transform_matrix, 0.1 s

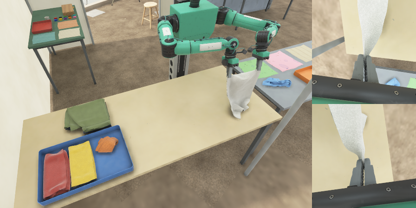R 642 -21 1104, 31 0 -95, 95 -4 31, 4. L 646 211 1103, 30 0 -95, -94 17 -30, 4. Base. Camera 1423 -798 1870, -66 23 -72, 34 94 -2
right matrix: 0.043 0.951 0.306 0.642 0.999 -0.045 -0.001 -0.021 0.013 0.306 -0.952 1.104; gripper: 0.004
left matrix: -0.161 -0.939 0.304 0.646 -0.986 0.168 -0.003 0.211 -0.048 -0.300 -0.953 1.103; gripper: 0.004
base: 0.000 0.000 0.000

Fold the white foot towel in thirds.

right matrix: 0.015 0.925 0.379 0.651 1.000 -0.020 0.008 -0.052 0.015 0.379 -0.925 1.138; gripper: 0.000
left matrix: -0.089 -0.922 0.376 0.650 -0.995 0.096 0.002 0.187 -0.038 -0.374 -0.927 1.138; gripper: 0.000
